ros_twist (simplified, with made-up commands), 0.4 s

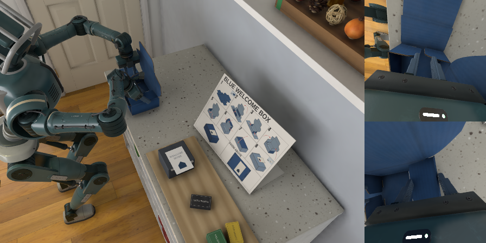R 509 -95 84, 57 6 -82, 6 -100 -3, 65. L 498 97 78, 3 0 -100, 100 1 3, 30. Base. Camera 267 -1087 1093, 26 59 -77, 91 -41 0

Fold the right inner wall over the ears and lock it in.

right_twist: {linear: {x: -0.004, y: -0.007, z: -0.020}, angular: {x: 0.26, y: 0.06, z: 0.16}}
right_gripper: {position: 0.054}
left_twist: {linear: {x: 0.000, y: 0.000, z: 0.000}, angular: {x: 0.00, y: 0.00, z: 0.00}}
left_gripper: {position: 0.030}
cmd_vel: {linear: {x: 0.000, y: 0.000}, angular: {z: 0.000}}
